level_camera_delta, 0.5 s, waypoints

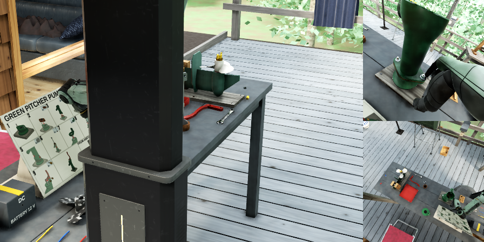R -225 888 1905, 7 97 24, 96 0 -27, 49, tips 19 12 147, 17 107 148, 8 52 89, -13 48 80. Base. Camera 1761, 0 38 92, 100 -1 0

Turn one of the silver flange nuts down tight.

R496500486500500501494t498500500i502490500m500500500r500500500 B500500500
